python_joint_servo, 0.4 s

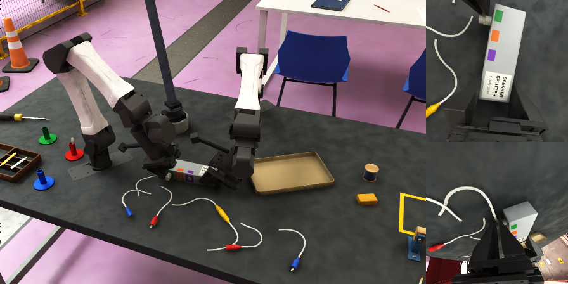R joints 25 -18 143 34 75 -8, 240 -173 873, 20 38 -91, -61 77 18, 7. L joints 40 45 73 68 62 78, 306 -62 874, -37 -30 -88, -63 78 0, 55. Camera 1115 -555 1680, -68 44 -59, 54 84 0
right.servo_j([0.444, -0.311, 2.500, 0.594, 1.314, -0.145])
right.gripper.move(0.007)
left.servo_j([0.703, 0.792, 1.272, 1.180, 1.088, 1.360])
left.gripper.move(0.055)

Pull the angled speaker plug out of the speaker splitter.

right.servo_j([0.381, -0.273, 2.488, 0.604, 1.231, -0.182])
right.gripper.move(0.000)
left.servo_j([0.703, 0.792, 1.272, 1.179, 1.088, 1.360])
left.gripper.move(0.045)
